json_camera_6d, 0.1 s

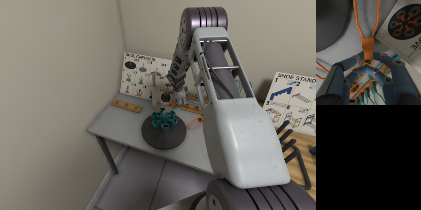R 150 -22 993, 21 52 83, -21 -80 56, 14, tips 18 -14 146, 18 16 145, -18 -2 143, -18 -12 144. Base. Head -19 44. Camera 698, 0 -72 -69
{"arm": {"position": [0.150, -0.022, 0.993], "rotation": [-0.954, 0.292, 0.064, -0.209, -0.804, 0.557], "gripper": 0.014, "thumb": [0.018, -0.014, 0.146], "index": [0.018, 0.016, 0.145], "middle": [-0.018, -0.002, 0.143], "ring": [-0.018, -0.012, 0.144]}, "base": [0.000, 0.000, 0.000], "head": [-0.330, 0.768]}

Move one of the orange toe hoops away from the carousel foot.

{"arm": {"position": [0.149, -0.030, 0.980], "rotation": [-0.954, 0.293, 0.064, -0.209, -0.802, 0.559], "gripper": 0.000, "thumb": [0.018, 0.007, 0.135], "index": [0.018, -0.013, 0.130], "middle": [-0.018, -0.025, 0.127], "ring": [-0.018, 0.014, 0.130]}, "base": [0.000, 0.000, 0.000], "head": [-0.331, 0.768]}
